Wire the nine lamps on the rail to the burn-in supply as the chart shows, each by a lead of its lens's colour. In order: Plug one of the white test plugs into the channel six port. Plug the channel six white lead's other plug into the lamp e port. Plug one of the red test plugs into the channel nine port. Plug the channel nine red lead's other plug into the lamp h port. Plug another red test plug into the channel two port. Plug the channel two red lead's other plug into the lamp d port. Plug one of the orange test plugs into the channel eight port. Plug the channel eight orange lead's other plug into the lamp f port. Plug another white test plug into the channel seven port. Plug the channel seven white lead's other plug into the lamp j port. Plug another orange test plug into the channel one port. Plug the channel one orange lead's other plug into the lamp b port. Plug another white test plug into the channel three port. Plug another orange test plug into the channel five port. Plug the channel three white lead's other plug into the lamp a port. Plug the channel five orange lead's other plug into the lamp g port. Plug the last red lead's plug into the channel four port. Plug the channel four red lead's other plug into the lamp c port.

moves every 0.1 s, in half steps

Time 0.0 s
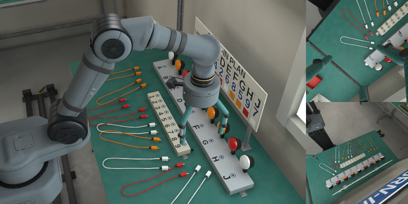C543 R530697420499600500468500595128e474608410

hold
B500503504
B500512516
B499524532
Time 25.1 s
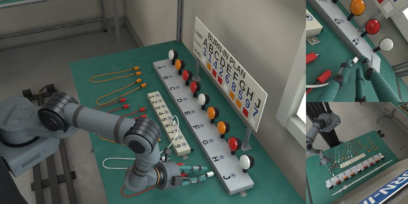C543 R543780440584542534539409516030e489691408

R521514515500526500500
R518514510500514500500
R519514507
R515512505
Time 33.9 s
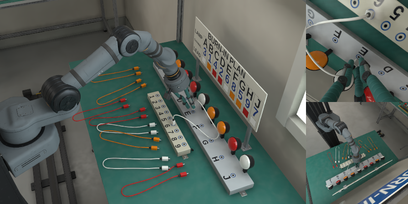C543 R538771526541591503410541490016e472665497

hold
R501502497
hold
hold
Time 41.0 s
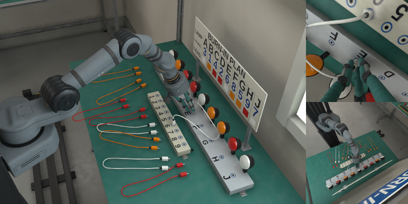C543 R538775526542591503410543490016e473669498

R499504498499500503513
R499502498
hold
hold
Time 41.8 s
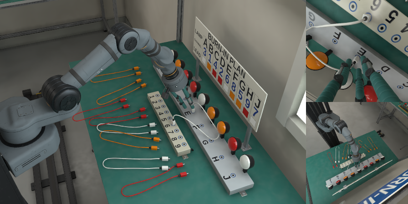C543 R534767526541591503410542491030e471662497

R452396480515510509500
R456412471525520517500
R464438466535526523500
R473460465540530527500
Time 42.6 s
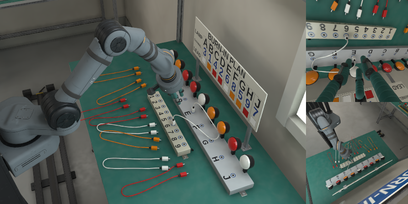C543 R520746510520589540410501543030e466640462

R476498435551542541500
R477504432554544542500
R480510430554548542500
R482516429550550542500
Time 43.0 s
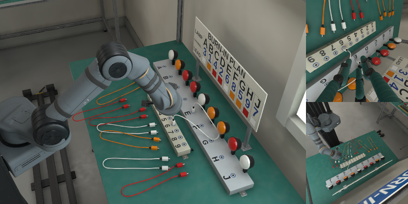C543 R515747496514574566435457563030e469645439

R483522428547552541500
R486528429544558541500
R487532430540562538500
R487536433534566533500
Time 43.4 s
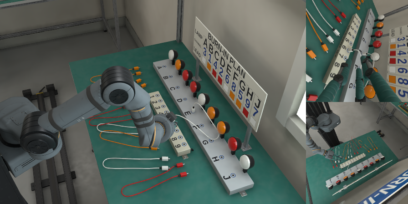C543 R512753481528557577482424562030e473654422

R487538437530568529500
R490542443525572522500
R494544445522576517500
R497546450519576512500
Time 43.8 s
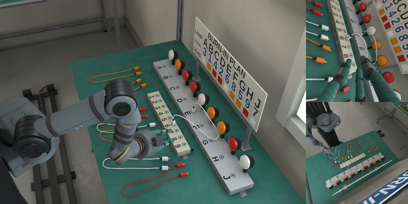C543 R510761468560549563525414544030e473665421

R499552453518578506500
R506562454516578499500
R513568452516570495500
R519568458510548494500
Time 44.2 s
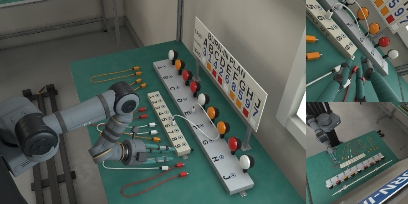C543 R511775457585543530540410516030e472688447

R522558467505524497500
R514534482
R504512495
R499500503500500500500
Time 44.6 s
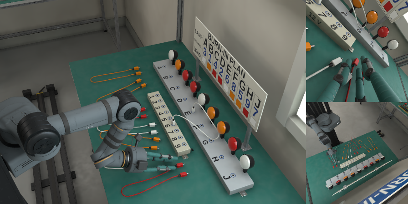C543 R514781453587542525540409512030e472698449

R500500504
hold
hold
R506500499
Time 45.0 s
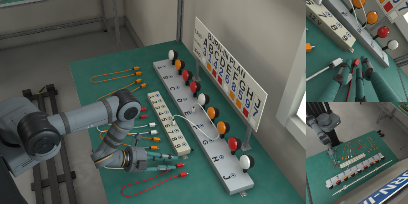C543 R514781454587542525540409512030e472698449

R515500498
R520504497500502500500
R518510498
R513512502502502499500
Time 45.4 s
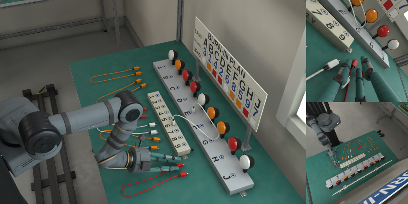C543 R518783453588541524540409511030e474698447

R510512501
R507510500
R507508500500500500478
R506508501
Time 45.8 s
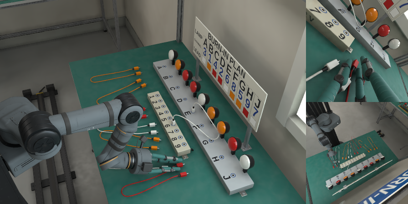C543 R519784454588541524539409510028e475700447

hold
hold
hold
hold
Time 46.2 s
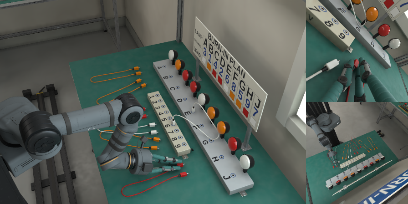C543 R519785454588541524539409510016e475701447

hold
hold
hold
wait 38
R502478496491494501500
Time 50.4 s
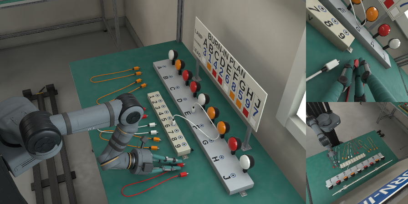C543 R520784454588541524539409512016e475701447

R503454493479484501500
R503444493465468501500
R503446498452452499500
R503452498447444498500
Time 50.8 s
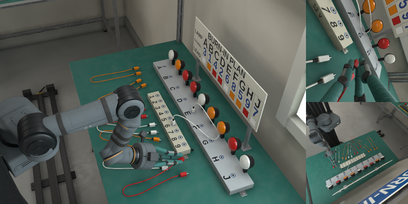C543 R520773453580550533532418547016e477683436

R503456501445442499500
R501456502448440499500
R500456504451440500500
R498458504454438498500
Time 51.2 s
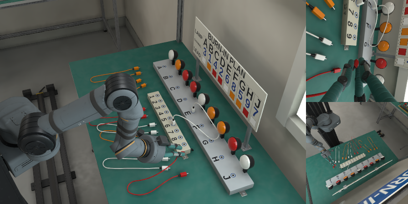C543 R520763453564564543501443582016e475660422

R498458508456436497500
R499460510456434494500
R498462513457434491500
R500466519459436490500
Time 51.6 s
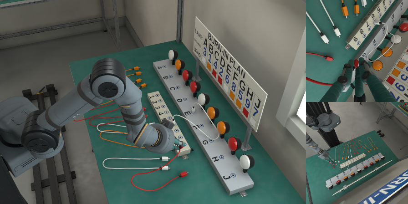C543 R520755456544576547456472586016e468645419

R500472526458438489500
R501486532456438485500
R503500538454438484500
R505514539453440482500
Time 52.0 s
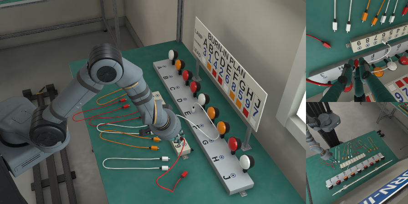C543 R520753463533587538420505559016e466639427

R506524536452444480500
R504528533449446478500
R503532531447448479500
R507542534447450479500
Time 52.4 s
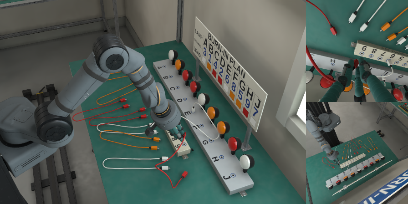C543 R522759469535592517407533515016e467641443

R509552537448456481500
R509558537465472486500
R508556535487490494500
R501538521
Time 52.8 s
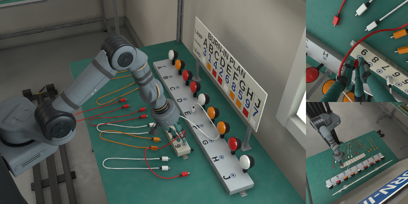C543 R524771477541591504409541491016e471651458

R497514507
hold
R497500499500500500500
R500502500
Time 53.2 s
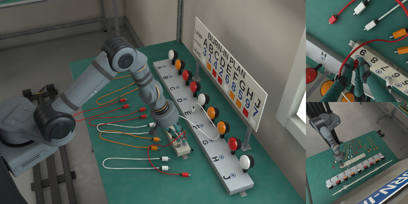C543 R524772477541591504409541491016e471652459

hold
hold
hold
R500506500
R501512502
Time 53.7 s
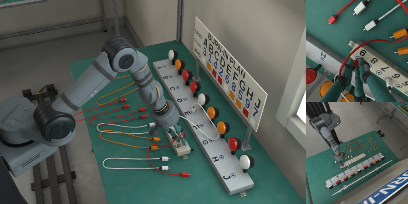C543 R524772477541591504409541491016e471653459

R501514502
R500510500
R500510500
R500514500
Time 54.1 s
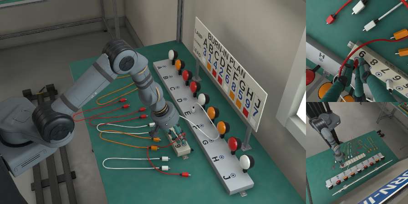C543 R524774477542591504410542491016e471655459

R500516500
R500518500
R500522500
R500524500
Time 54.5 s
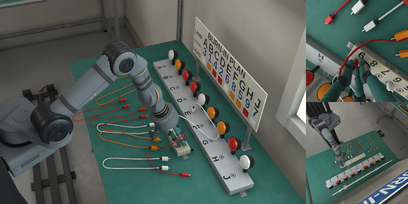C543 R524776477542591504410543491017e471657459

R500520500
hold
hold
hold
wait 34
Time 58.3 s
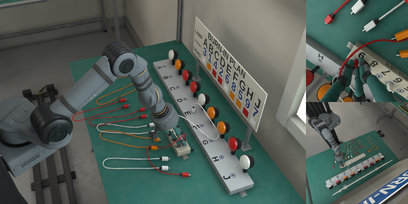C543 R524776477543590504410543491016e471657459

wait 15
R497510499
R497504499499500503513
R497502499
hold
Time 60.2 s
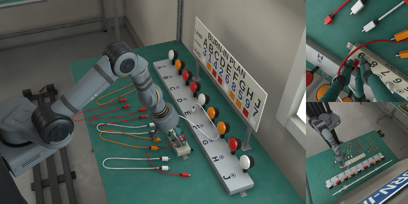C543 R524776477542591504410542491024e471657459

hold
R497496499
R489472497
R477440498
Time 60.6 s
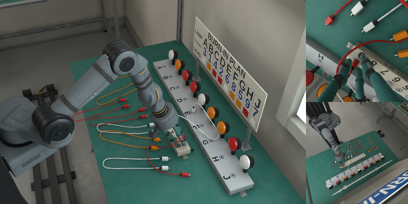C543 R523774477542591504410542491029e470654459

R464408494
R454388494500506500500
R454392494501530494500e427406508
R459410495501554490500e426436525
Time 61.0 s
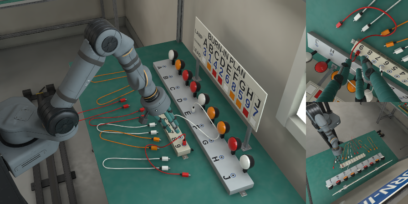C543 R515752476544590502410544500030e458635458

R465434493502570485500
R475452494505576478500
R483458492506576468500
R483460487507574462500
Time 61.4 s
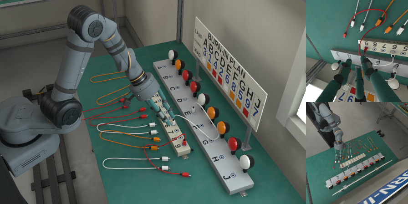C543 R509739474553582480431556546030e447629466

R485464483510568459500
R488468477510562456500
R492476468511556453500
R496486463512550450500
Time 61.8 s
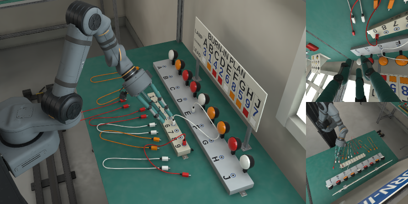C543 R506733469562567459479565573029e445631477

R499498461514542451500
R503506460515536453500
R507516458519532451500e520558544
R509524461523528450500e522566538
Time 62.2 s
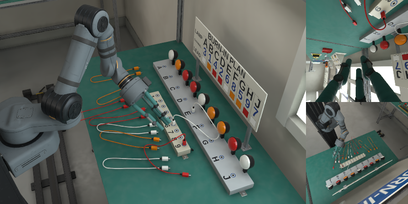C543 R506734460569548446524555580029e448641488

R510528463526522451500e519570526
R509532466531518452500e516574523
R509538466540514451500
R511540472546510453500
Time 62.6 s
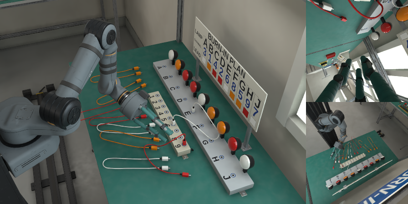C543 R509741453577534445550522584029e452657493

R512540474552506456500
R510542475559504459500
R511544479566502462500
R510546482572498467500
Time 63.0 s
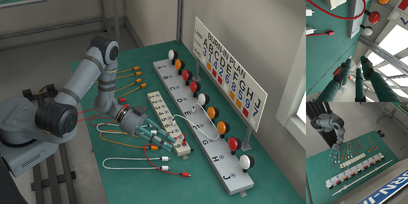C543 R511750448585528455552469579030e453671489

R511546484576498474500
R510544486579498479500
R511544491580498485500
R510546494584496490500
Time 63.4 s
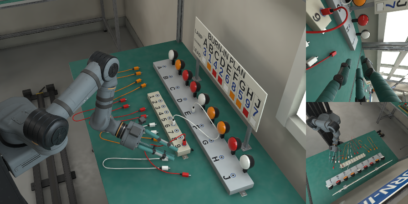C543 R513760445591533474542423548030e454678475

R514554500583496498500
R516562507576498505500
R517566516553498505500
R515562521528498504500
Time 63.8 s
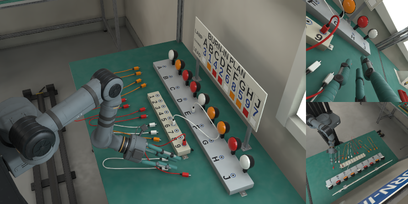C543 R517773446591540494540409503029e458686459

R510538515e518532503
hold
R500502500501500502500
hold
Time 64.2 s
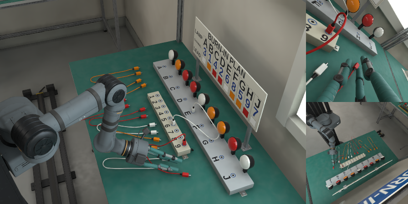C543 R518777448591541497541409499030e460690459

hold
hold
hold
hold
R498498501
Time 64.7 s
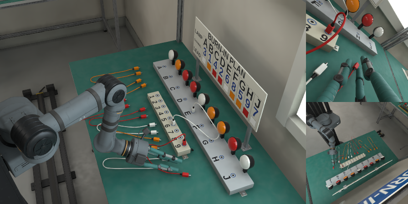C543 R518777448591541497541409498030e460690459

hold
hold
hold
R512518481500514500500
R521532466500524500500
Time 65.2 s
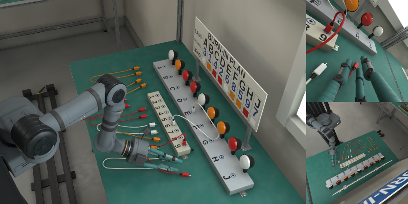C543 R519779446591541493541409497029e461691460

R523530476501518502500
R519520488
R514512496
R509510499
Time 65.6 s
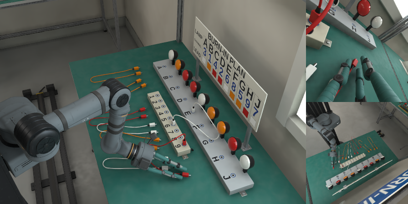C543 R523784443590542486541409493030e463695459

R509508499
R507506500500500500478
R506506499
hold
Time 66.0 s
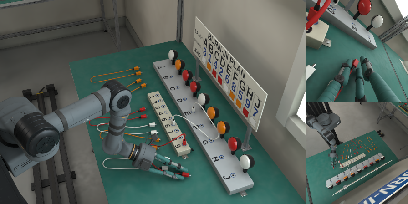C543 R524785443590542486541409493023e464696459

R504506500
hold
R500502500
hold
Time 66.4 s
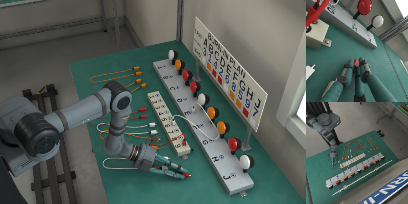C543 R524785443590542486541409493016e464696459

hold
hold
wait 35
R503476501489494502500
R505452504478486502500
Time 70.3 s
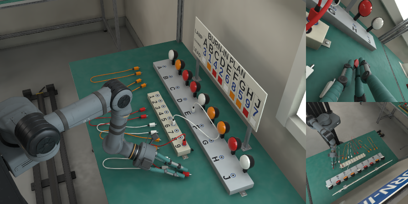C543 R525782443590542487542409499016e465695459

R507444507460472504500
R511450510444462504500
R514458510436456507500
R516464511434456508500
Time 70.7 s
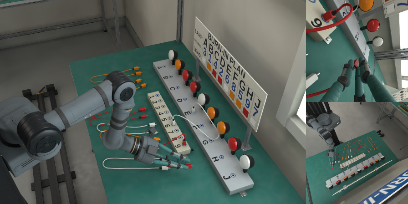C543 R527772445590543495540422547016e468683456

R517466513438454510500
R519466512439454512500
R522470512438452515500
R523472514441452515500
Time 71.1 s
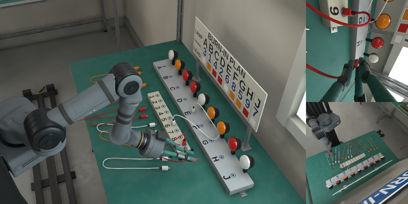C543 R531765448585552505522457587016e475670449

R525474513445452518500
R526478515448452518500
R527480514448448518500
R530482514448446518500
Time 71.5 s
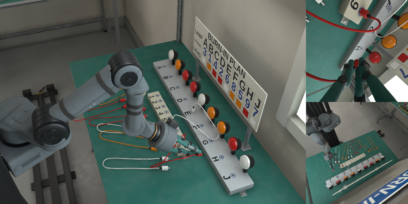C543 R537760451574566511489495599016e476655441

R533486515448444518500
R533490515448444518500
R533494515450440517500
R533498515451440516500
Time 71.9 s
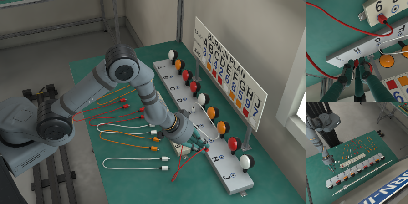C543 R544758454559580513447526581016e475647438

R535504514453438515500
R533508515454438512500
R532514510456438509500
R532518510456436509500
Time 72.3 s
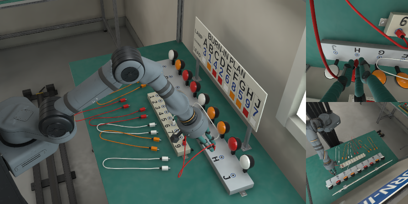C543 R552760457546589508416540535016e479650441

R536526508457436506500
R540534511460440504500
R539548513472458501500
R535550511486480500500
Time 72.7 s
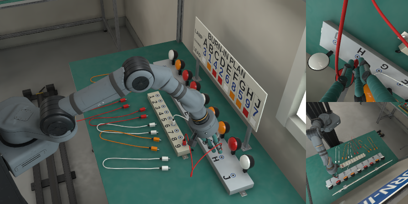C543 R560769459540592502409540492016e485662446

R522532505496492498500
R508510502
R499500498
hold
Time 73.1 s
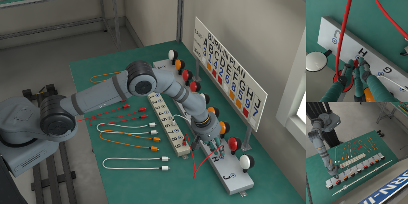C543 R561771460541591503409541490016e487667447

hold
hold
R500506500
R500510500
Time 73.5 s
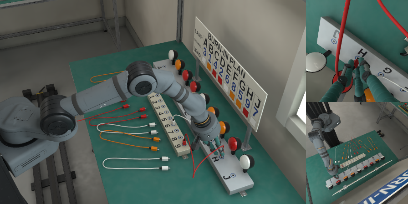C543 R561772460541591503409541490016e487667447

R501512502
R501512502
R500510500
R497512499
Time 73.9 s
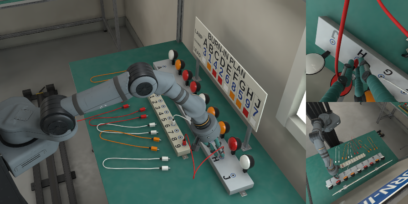C543 R562774460541591503409541490016e488669447

R498516501
R498518501
R498522501
R498524501
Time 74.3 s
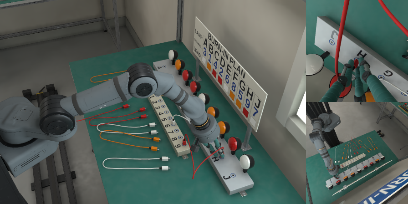C543 R562775460542591503410542490016e488670447

hold
hold
hold
hold
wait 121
